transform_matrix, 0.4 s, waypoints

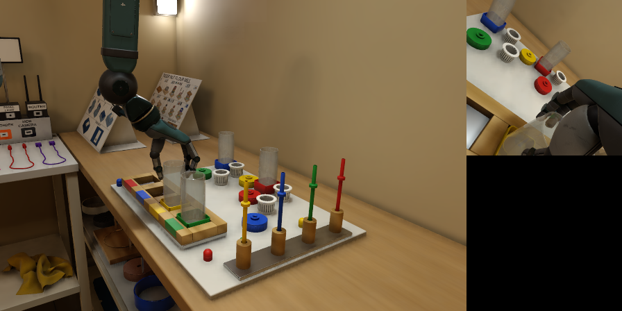R 464 -52 122, 0 -3 -100, 99 -13 0, 41, tips 16 19 124, 22 72 125, 4 76 124. Base. Camera 137 -797 418, 53 80 -30, 84 -55 2
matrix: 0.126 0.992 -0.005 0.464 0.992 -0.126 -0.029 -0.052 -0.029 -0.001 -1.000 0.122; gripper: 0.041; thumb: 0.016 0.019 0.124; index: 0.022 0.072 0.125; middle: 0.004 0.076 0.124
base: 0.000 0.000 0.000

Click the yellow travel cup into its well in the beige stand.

matrix: 0.125 0.992 -0.003 0.466 0.992 -0.125 -0.029 -0.053 -0.029 0.000 -1.000 0.120; gripper: 0.027; thumb: 0.020 0.063 0.106; index: 0.020 0.045 0.116; middle: 0.005 0.059 0.120
base: 0.000 0.000 -0.001
